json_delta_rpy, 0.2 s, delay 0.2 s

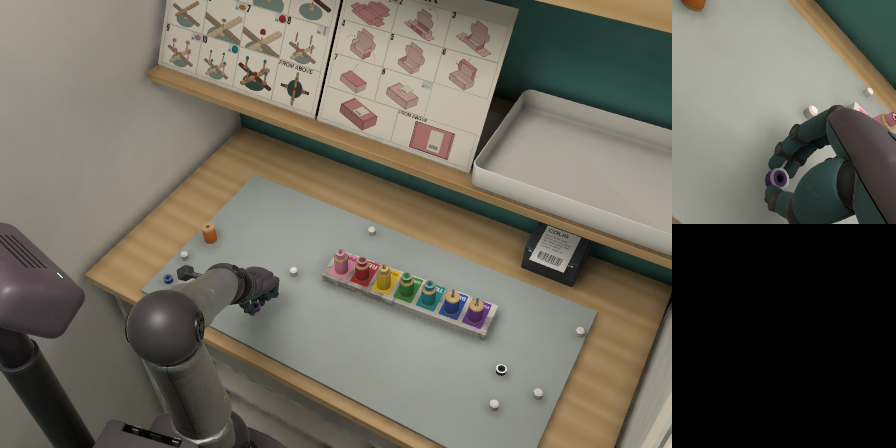R 409 84 52, -1 1 -100, 100 -4 -1, 13, tips 15 33 124, 24 60 125, 6 61 125, -10 40 59, -21 40 53. Base. Camera -416 -421 1277, 65 24 -72, 31 -95 -4

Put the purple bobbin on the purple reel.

{"arm": {"position": {"x": 10.9, "y": -46.0, "z": 10.7}, "rotation": {"roll": -0.1, "pitch": -0.1, "yaw": -0.9}, "grip": 0.00, "ring": {"ring_x": -0.9, "ring_y": 0.7, "ring_z": -0.7}, "little": {"little_x": -0.3, "little_y": 0.8, "little_z": -0.9}}}
